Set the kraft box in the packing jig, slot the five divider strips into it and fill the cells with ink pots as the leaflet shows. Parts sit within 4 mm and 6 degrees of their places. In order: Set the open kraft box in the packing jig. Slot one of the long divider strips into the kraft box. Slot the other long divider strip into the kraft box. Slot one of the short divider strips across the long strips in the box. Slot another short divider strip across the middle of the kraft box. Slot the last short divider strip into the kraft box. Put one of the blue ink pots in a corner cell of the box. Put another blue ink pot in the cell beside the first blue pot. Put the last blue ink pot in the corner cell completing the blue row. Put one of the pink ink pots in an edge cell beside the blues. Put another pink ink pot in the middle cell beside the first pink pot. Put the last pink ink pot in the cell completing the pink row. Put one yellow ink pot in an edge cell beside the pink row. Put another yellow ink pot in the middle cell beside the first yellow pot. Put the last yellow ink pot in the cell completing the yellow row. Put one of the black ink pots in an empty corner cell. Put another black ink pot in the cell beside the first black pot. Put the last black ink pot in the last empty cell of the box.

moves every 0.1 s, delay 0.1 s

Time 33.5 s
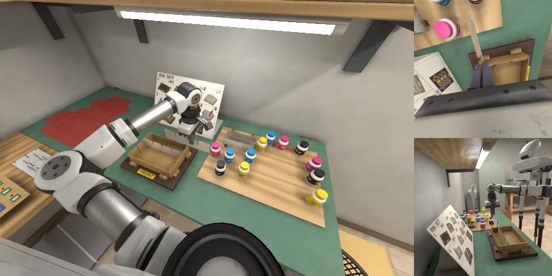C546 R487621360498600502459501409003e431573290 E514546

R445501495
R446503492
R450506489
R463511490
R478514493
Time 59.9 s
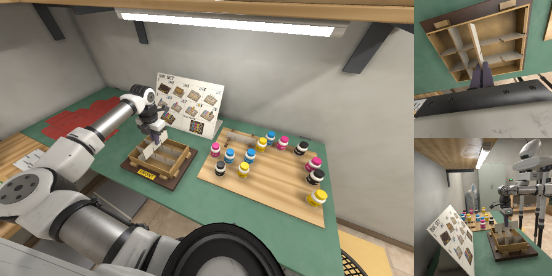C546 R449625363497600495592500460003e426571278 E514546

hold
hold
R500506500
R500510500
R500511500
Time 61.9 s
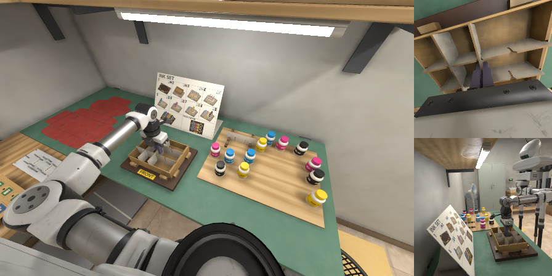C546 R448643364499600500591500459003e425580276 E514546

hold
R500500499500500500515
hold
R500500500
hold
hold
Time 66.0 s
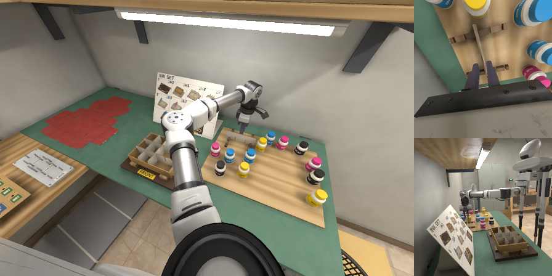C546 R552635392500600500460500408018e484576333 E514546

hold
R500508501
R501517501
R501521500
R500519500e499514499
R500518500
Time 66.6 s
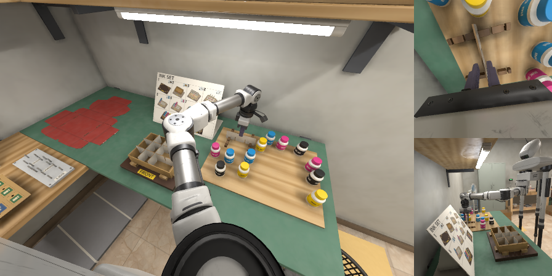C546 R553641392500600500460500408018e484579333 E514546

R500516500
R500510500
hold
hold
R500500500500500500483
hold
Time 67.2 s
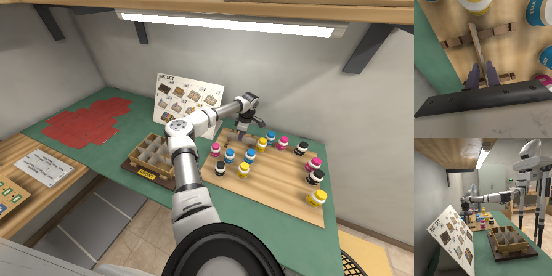C546 R553648392500600500460500408018e484584333 E514546

hold
hold
hold
hold
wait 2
R500487501500500499504
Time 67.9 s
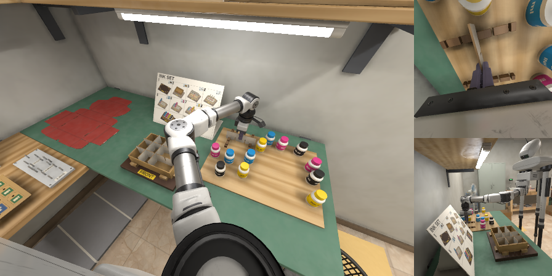C546 R553648392500600500460500408003e484584333 E514546

R500473501
R499459500
R497452498500499500500
R485455494500495501500
R473464490500490501500
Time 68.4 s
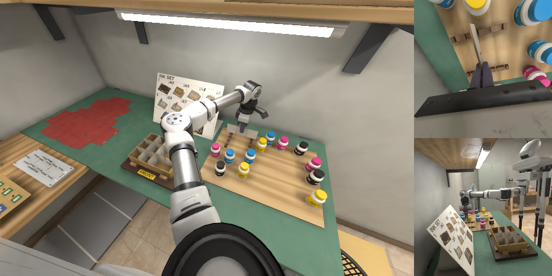C546 R552632392501600500461500408003e483576333 E514546

R467478488500486501500
R467490488500484501500
R467496488500483501500
R467499488499482500500
R467500488499482500500
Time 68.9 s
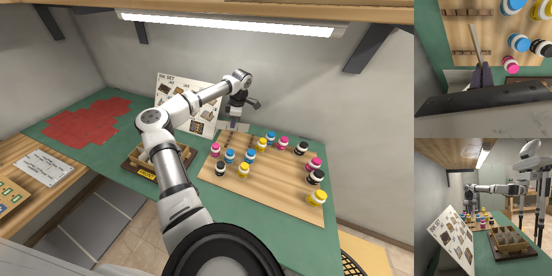C546 R536621386499600501486501401003e468570326 E514546

R467500488500482501500
R467500487500482501500
R467500487500483501500
R467500488500483501500
R467500488499482501500
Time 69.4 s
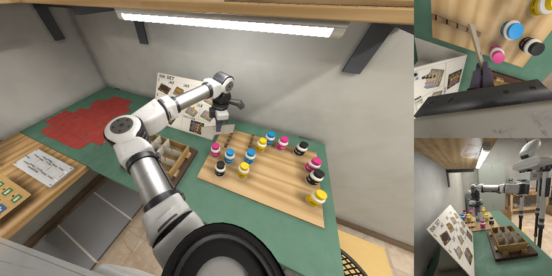C546 R518621379498600500519500402003e454569316 E514546

R467500488499482501500
R467500487500483501500
R467500487500483501500e480503479
R467500488499482501500e481503478
R467500488499482501500
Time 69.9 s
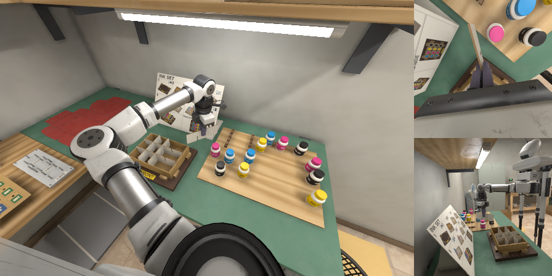C546 R500621373497600499550501414003e442569305 E514546

R467500488499482501500
R468499488500483500500
R468500487500483500500
R467501487499482501500
R466501488499482501500
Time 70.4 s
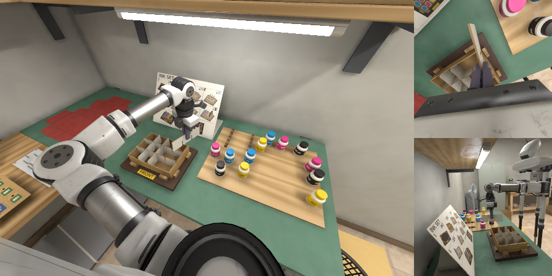C546 R482621366497600497576500435003e433568292 E514546

R464502487499483501500
R464505486499485501500
R471510489500491500500
R480512493500496500500
R490509496
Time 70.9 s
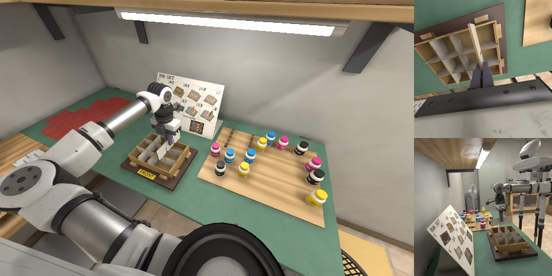C546 R464623359498600495591500459003e427568280 E514546

hold
R500500500
hold
hold
hold
R500506500
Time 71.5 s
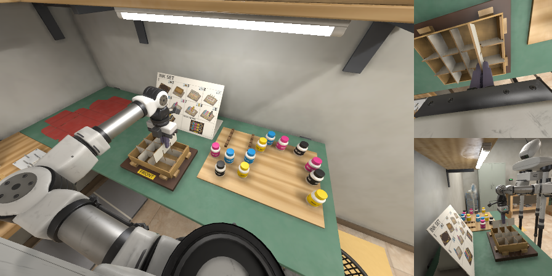C546 R461625358497600494591500459003e426569278 E514546

R501511499
R501511499
R500509500
R500508500
R500508501
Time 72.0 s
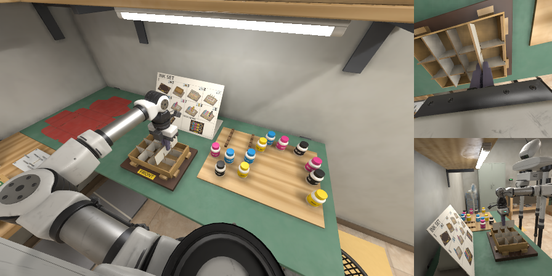C546 R461629358497600494591500460003e426572278 E514546

R500507502
R501505502
R501505501
R500507500501500500500
R499510499502500499500
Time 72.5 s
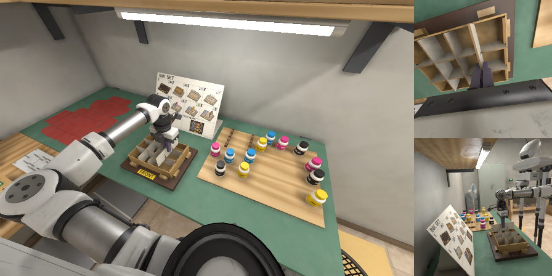C546 R461633359497600494591500459003e426573279 E514546

R499514499503500498500
R500516499504500498500
R500516499503500499500
R500513499
R500509500
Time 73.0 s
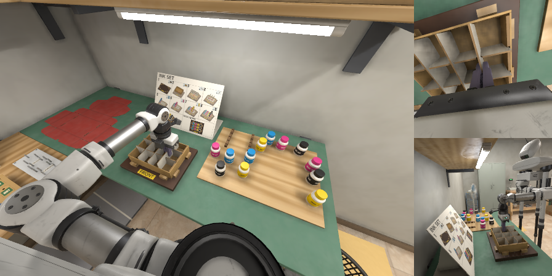C546 R461640358500600499591500460003e425578275 E514546

R500505500
hold
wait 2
R500500500500500500515
hold
hold
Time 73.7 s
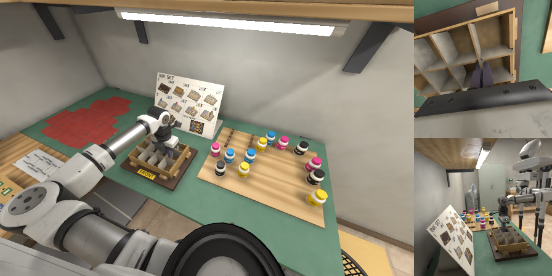C546 R461643358500600500591500459003e424579275 E514546

hold
hold
hold
hold
hold
R500488500e499497499
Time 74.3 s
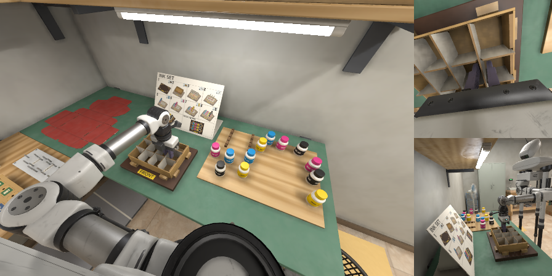C546 R461643358500600500591500459018e424579275 E514546

R501475500
R507464500500502500500
R516460500500505500537
R530467500500510500500
R542479500500514500500
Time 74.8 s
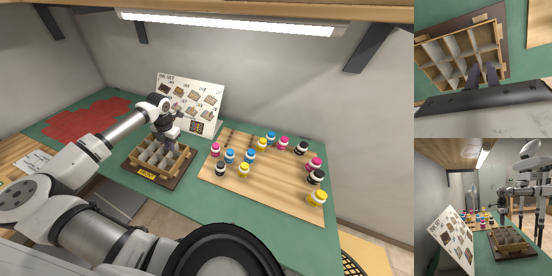C546 R466627358500600500589500455018e425573276 E514546

R549491500500516500500
R550497500500517500500
R551500500500517500500
R552500500500517499500e517504531
R552501500499516499500
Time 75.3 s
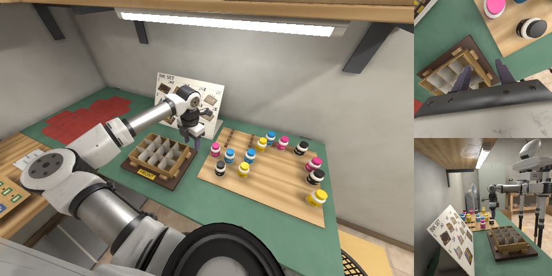C546 R493623358499600500571501430055e431569289 E514546

R551501500500516500500
R551500500500517500500
R551500500500516500500
R550503500500515499500
R547507500500513499500
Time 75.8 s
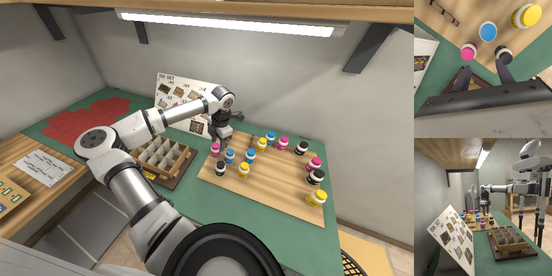C546 R521624358499600500547500412055e444569307 E514546

R535511500500508500500
R521513500500503500500
R509509500
hold
hold
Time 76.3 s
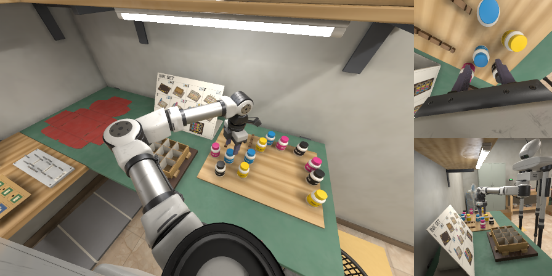C546 R534629358500600500537500407055e454571317 E514546

hold
hold
R499511503
R499521505
R499524504
R500521501
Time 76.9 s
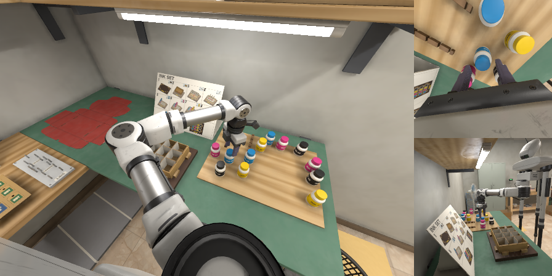C546 R534635359500600500537500407055e454574317 E514546

R500512500
R500504500
hold
R500500499500501499476
hold
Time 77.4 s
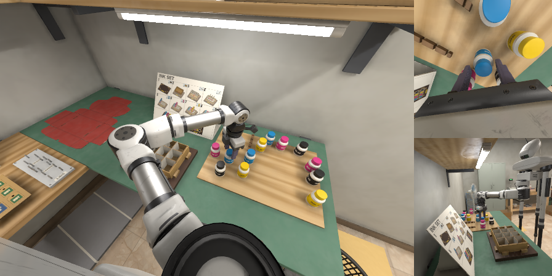C546 R534639359500600500537500407055e454576317 E514546

R500500500500500500500
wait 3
R500500500500500500494
hold
hold
R500487500
R500473500e499491499
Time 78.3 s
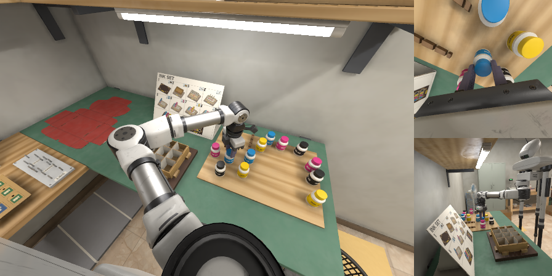C546 R534639359500600500537500407035e453577317 E514546

R499460501
R496452501
R487451503
R476457506
R463470510
